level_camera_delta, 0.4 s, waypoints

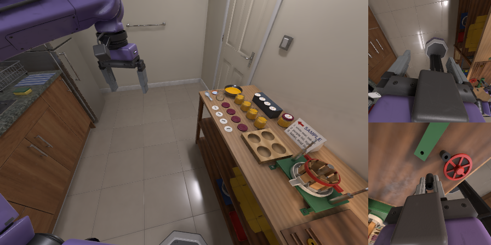R 588 611 -187, 1 100 0, -51 0 -86, 21. L -178 225 385, 0 100 0, 99 0 -11, 94. Base. Camera 707, 0 71 70, 100 0 0

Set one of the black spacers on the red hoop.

R501427606500446501479 L499501501500500500500 B500500500
